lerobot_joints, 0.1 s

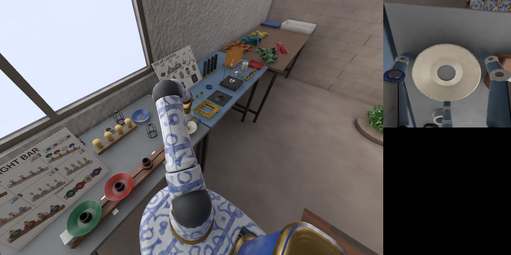R joints 34 57 -22 82 26 45 -129, 422 -409 839, 0 -2 -100, 44 90 -1, 142, tips 0 -81 147, 70 40 147, -70 40 147. Torso joints 580. Base. Camera -12 90 1601, 40 -51 -76, -78 -62 0
{"j1.pos": 34.3, "j2.pos": 57.2, "j3.pos": -21.9, "j4.pos": 82.5, "j5.pos": 25.7, "j6.pos": 44.5, "j7.pos": -129.0, "grip.pos": 100, "thumb_x.pos": 0.0, "thumb_y.pos": -81.3, "thumb_z.pos": 146.9, "index_x.pos": 69.9, "index_y.pos": 40.2, "index_z.pos": 147.0, "middle_x.pos": -70.2, "middle_y.pos": 40.4, "middle_z.pos": 147.1, "t1.pos": 579.6, "forward.pos": 0.0, "left.pos": 0.0, "turn_left.pos": 0.0}

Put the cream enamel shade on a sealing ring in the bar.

{"j1.pos": 34.2, "j2.pos": 57.2, "j3.pos": -21.9, "j4.pos": 82.5, "j5.pos": 25.7, "j6.pos": 44.5, "j7.pos": -129.0, "grip.pos": 88, "thumb_x.pos": 0.0, "thumb_y.pos": -70.5, "thumb_z.pos": 146.7, "index_x.pos": 59.9, "index_y.pos": 35.2, "index_z.pos": 147.0, "middle_x.pos": -61.2, "middle_y.pos": 35.0, "middle_z.pos": 146.8, "t1.pos": 579.7, "forward.pos": 0.0, "left.pos": 0.1, "turn_left.pos": 0.0}
